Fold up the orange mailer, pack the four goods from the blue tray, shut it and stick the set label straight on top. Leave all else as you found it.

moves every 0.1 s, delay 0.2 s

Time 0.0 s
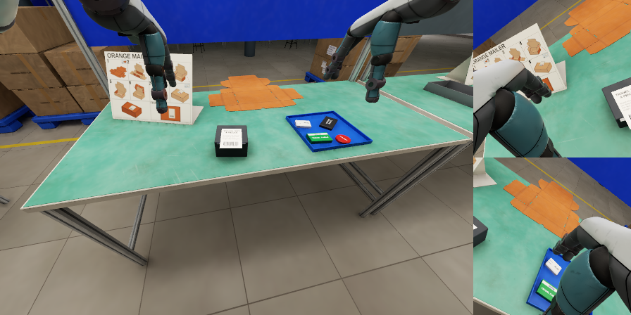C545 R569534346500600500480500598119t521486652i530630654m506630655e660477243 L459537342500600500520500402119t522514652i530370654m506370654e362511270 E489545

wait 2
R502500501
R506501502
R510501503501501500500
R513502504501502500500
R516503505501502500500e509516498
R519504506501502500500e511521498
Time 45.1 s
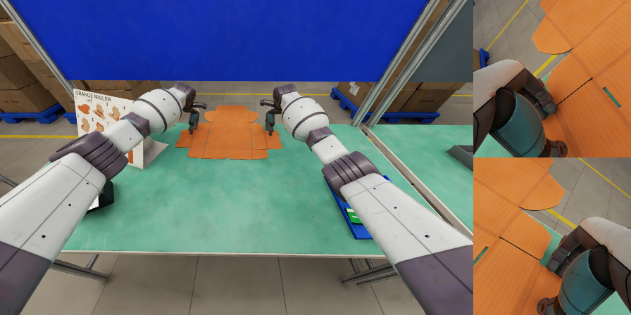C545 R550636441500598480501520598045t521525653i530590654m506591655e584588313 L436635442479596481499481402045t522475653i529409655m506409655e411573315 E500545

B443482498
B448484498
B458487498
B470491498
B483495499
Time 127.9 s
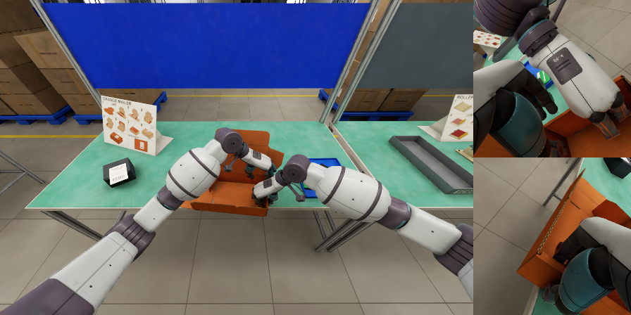C545 R534665339514599505401514506003t522545652i531569653m506568652e642604271 L527643360508599513400507505045t521475653i530410654m506409654e419630290 E500545

L502508502494503503500
L501505502
hold
hold
hold
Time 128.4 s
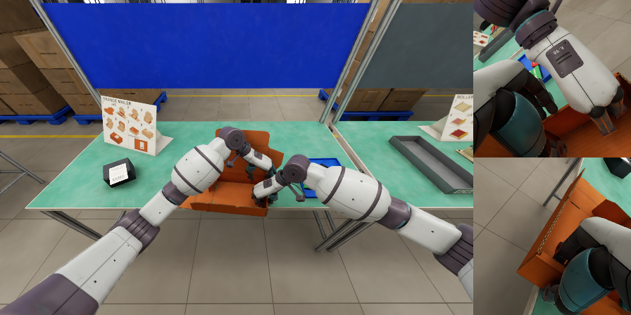C545 R534665339514599505401514506003t522545652i531569653m506568652e642604271 L528646360505600505401504510045t521475653i530410654m506409654e422628293 E500545

L502502500
L503503500
L503506500
Rt501530487i498482491m500492496 L501508500
R500504500 L500510500
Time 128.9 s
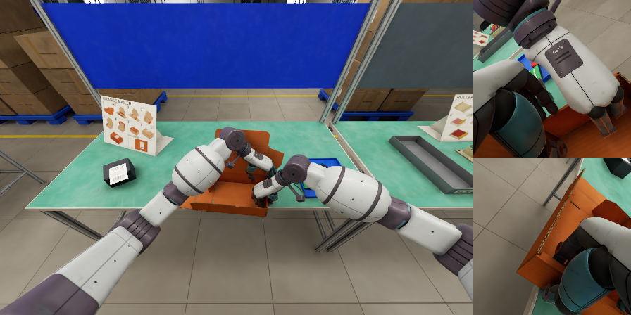C545 R534665339514599505401514506003t522545652i531569653m506568652e642604271 L528647360505600505401504509045t521475653i530410654m506409654e422629293 E500545

L499511500
R501504500 L499514500
L498517500m500499502
L498517501i500499501m500498503
Li500498501m500497503
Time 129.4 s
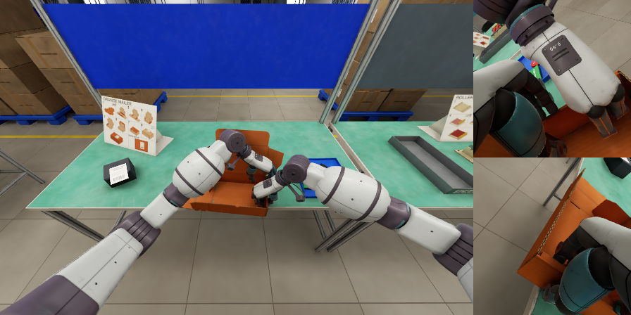C545 R534665340514599505401514506003t522545652i531569653m506568651e642604272 L529649361507600506401506509044t521475653i530411654m506411653e422630292 E500545

hold
Lm500496504
Rt501522492i498486494m501493497 L498517501i500497501
Rt500508498i499495498m500498499 L498518501
Rt500499500i501500500m500501500 L498520501499500505500m500495504
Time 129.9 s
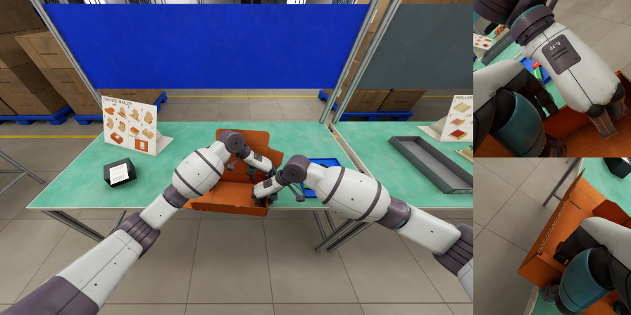C545 R534665340514599505401514506003t522545652i531569653m506568651e642604272 L529649361509599506401508510044t521475653i530411654m506411653e422630292 E500545

Ri501501500 L498522501i500497501
Rm500501500 L498523501i500497501m501495505
Rt501500500i500501500m500501500 Lm501494505
Rt501498500i500503500m500503500 L498523501i500497501
Rt501494500i500507500m500507501
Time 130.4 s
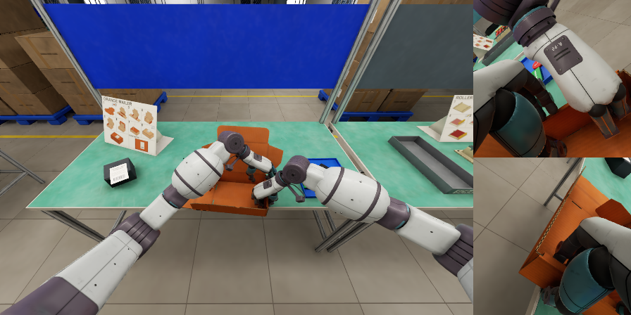C545 R534666339514599505401514506007t521543652i531571653m506570652e642604272 L529649361510599506401509510044t521475653i530410654m506411654e422631292 E500545

Rt500493500i499510501m500509502
Ri499507501 Lm500493505
Rt499498501i499503501
Rm500501501
Rt500500501 Li499497501m500493505
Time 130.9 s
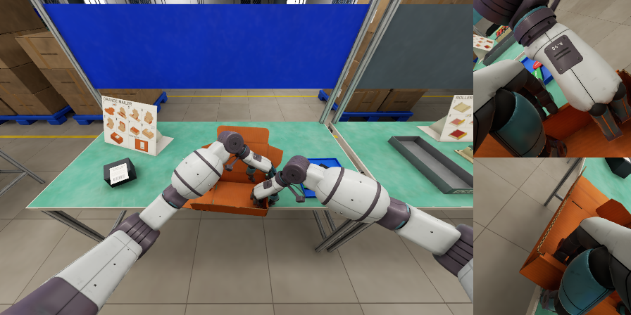C545 R534666339514599505401514506024t522536652i530580654m506579653e642604272 L529649361510599506401509510045t521475653i530409655m506410654e422631292 E500545

Lm500492505
hold
R501502503
R501503505 L499524501
hold
Li500499500m500491505
Ri500501501 Li500500499
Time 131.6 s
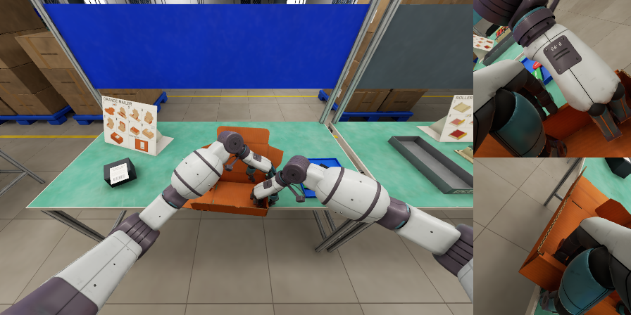C545 R534666340514599505401514506024t521535653i530580654m506580654e642604272 L529649361510599507401509510046t521475653i529407656m506410654e422631291 E500545

Li500501499m500490506
L498520501m500489506
R501502503 L498511501i501502500
L497501500m500489506
L498491500i501502500
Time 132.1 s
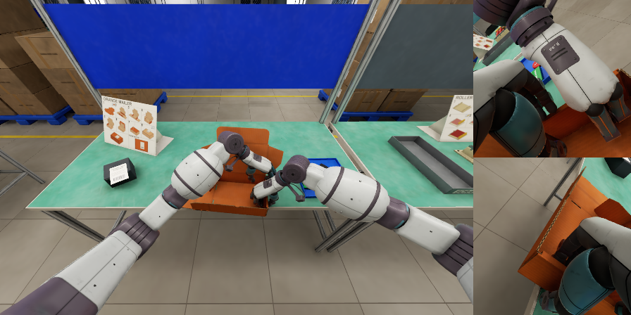C545 R534666340514599505401514506024t521535653i530579655m506580654e642604272 L529649361508599507401508510046t521475653i529407655m506409655e422630292 E500545

Ri499502500 L499484500
L500486501i500501500m500502498
L500495500m500508496
Lm500508496
Lm500505497
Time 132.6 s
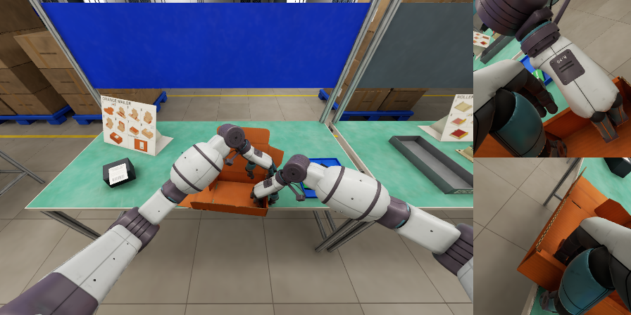C545 R534665340514599505401514506024t521535653i529581654m506580654e641604271 L527643360505600505401504510048t521475653i530409655m506404657e421627294 E500545

Ri501500500
hold
R500502498
R500503496 L500503499
Ri500500501 L500504499
R500503498
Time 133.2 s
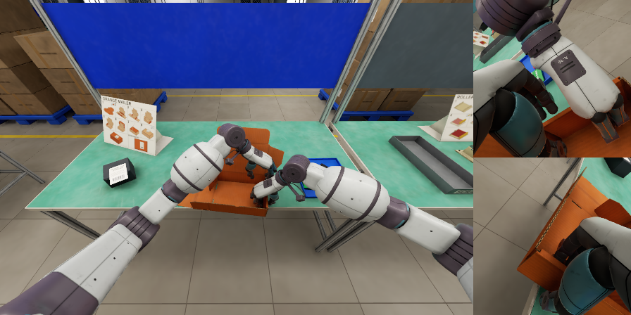C545 R534665339514599505401514506024t521535653i530580654m506580654e642604271 L528643360504600505401504510045t521475653i530410655m506409654e422627294 E500545

hold
hold
Rt500503500i500497500m500498500 L482492494
Rt500506500i500494500m500495500 L464483488500501500500
R500503499 L454481484500501499500
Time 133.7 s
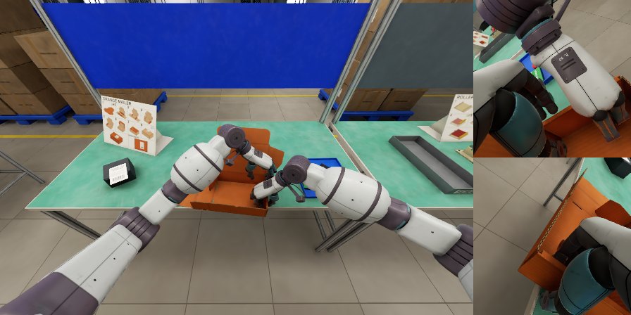C545 R534665339514599505401513506023t521536653i530579655m506580654e641604270 L525642359504600505401504510045t521475653i530409655m506409654e419627293 E500545

Rt500505499i500493499m500495500 L453486482499500498500
R500502500t500505500i500493500m500495500 L453492480498498496500
Ri500494500m500495500 L453496478497496495500e460507464
R501501500t500499500i500500499m500495500 L453499477497495494500
Ri500501499m500495500 L453500477497495494500
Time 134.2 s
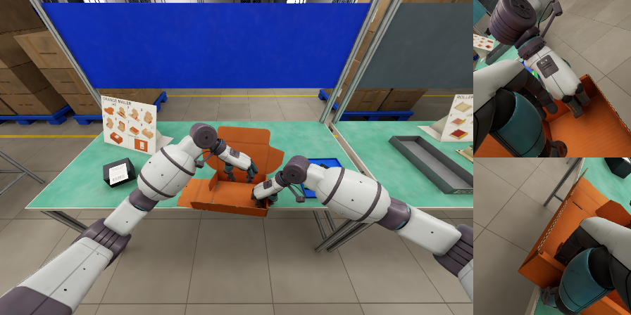C545 R534666339514599505401514506008t521542654i530570655m506572654e642604270 L501635349510599505401510507045t521475653i530410655m506409654e398628280 E500545

R500501500m500495500 L452500478497495494500
Rt501507498i500496499m500499499 L452500478498495494500
Rt502522493i500487496m500496497 L453501478498496494500
R501500500500499500500t504535487i499480492m501492495 L453503478497496494500e467494452
R501500500500497500500t504536484i499478490m501489494 L453506479498496494500e470493451
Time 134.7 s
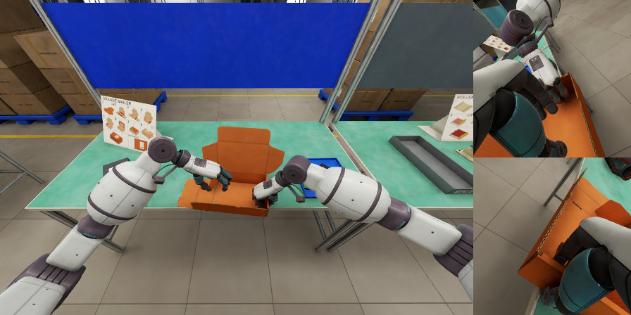C545 R534666339514599505401514506005t522543653i530569654m506568654e642604270 L476634337521598503402521497045t521475653i530410655m506409654e377627256 E500545

R501500500500496500500t504535485 L452508480499497494500e472491451
R501501500500496500500i500477489m500488494 L452511481500498494500
R502501501500495499500 L452513483500499494500
R502501500500495499500 L453514483500499494500
R502500501500495499500 L456513484500499495500
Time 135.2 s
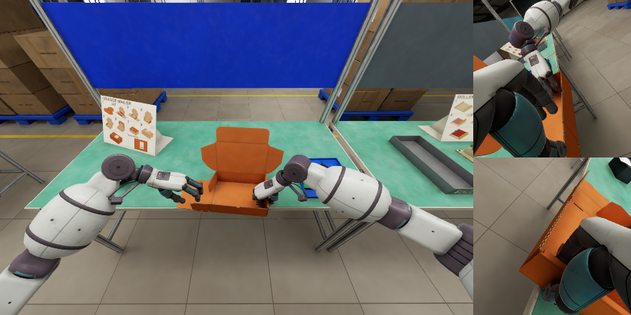C545 R535665339513599506401513499003t520545653i525569654m505568654e642603271 L451638326533594504406533492045t521475653i530410655m506409654e362622229 E500545

R502501500499495500500 L473508490499499497500
R501501500500496500500 L491503497
R501501501500497499500i504476489m502491495
hold
hold
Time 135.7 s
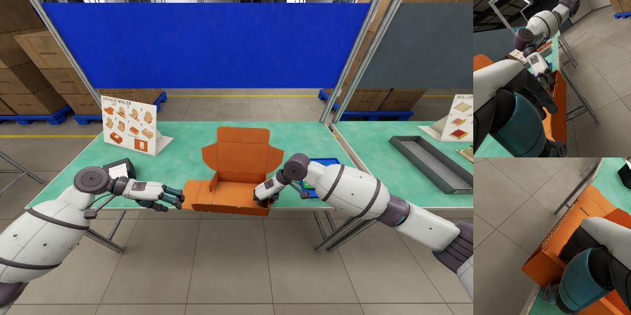C545 R535665339513599506401514491003t521545653i526569654m505567653e641603272 L439641322538592504408538491045t521475653i530410655m506409654e359620218 E500545

Rt501534484i500477489 L500501499
hold
hold
hold
hold
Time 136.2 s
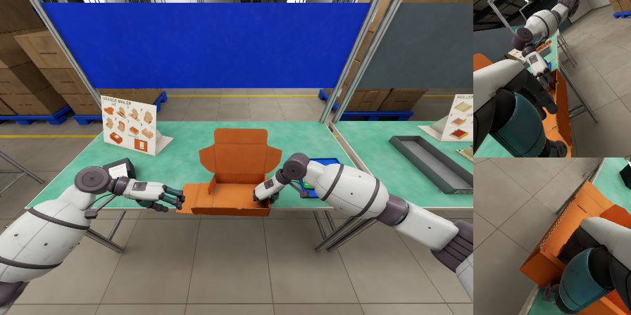C545 R535665339513599506401514491003t521545653i525569654m506567653e641603273 L439641322538593504408538491045t521475653i530410655m506409654e359620218 E500545

R500500500500500500500t503534485i504476489 L500500500
R500499501 L500499500
R501499501
hold
R500500500
hold
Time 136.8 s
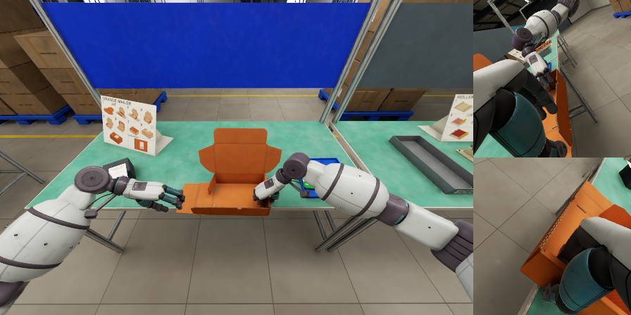C545 R536665339513599506401514491003t521545653i526569654m506567653e641603273 L439641322538593504408538491045t521475653i530410655m506409654e359620218 E500545

R500500499500499500500
R500500496
R500501494500498500500
R500502494500497500500 L500500500
R500501495
R500501498500499499500
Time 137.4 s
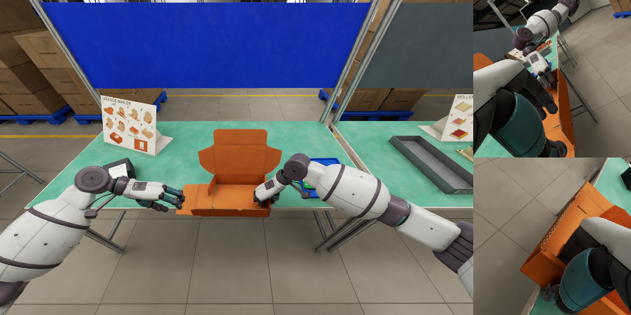C545 R535665337512599507402513488003t521545653i526569654m506567653e642603272 L439641322538593504408538491045t521475653i530410655m506409654e359620218 E500545

hold
R500500500
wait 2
Rt501528489i503479491m500493497
Rt500511497i501492497m500497499
Rt499500500i499500500m500501500
